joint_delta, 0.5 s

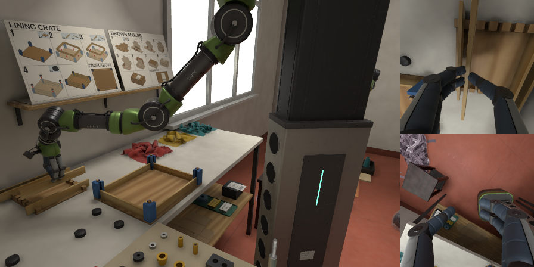R joints 50 0 135 32 -103 145, 356 -452 248, 3 0 -100, -100 -2 -3, 44, tips 0 -31 146, 12 30 146, -12 30 146. L joints 86 35 58 22 -64 140, 153 848 90, -6 -7 -100, 63 77 -9, 1, tips 0 9 144, 12 -9 146, -12 -9 146. Torso joints 669. Base. Camera -772 428 553, 94 -13 -31, -13 -99 2

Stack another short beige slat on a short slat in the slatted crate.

R500500500500500500501t500500500i500501500m500501500 L476353798567293398499t500475485i500523488m500522488 B500500500
